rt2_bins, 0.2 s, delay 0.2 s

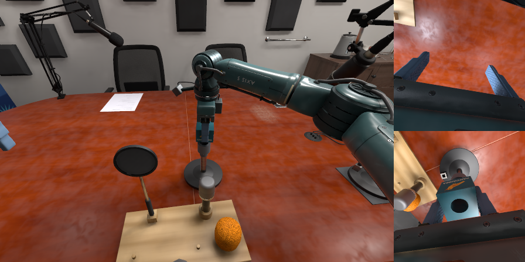R 549 -73 205, 0 0 -100, 99 -15 0, 53. L 401 399 314, 0 0 -100, 0 100 0, 110. Base. Camera 117 -8 524, 81 -7 -58, -9 -100 0

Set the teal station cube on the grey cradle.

0 128 128 128 128 128 128 144 128 128 128 128 128 128 0 128 128 128
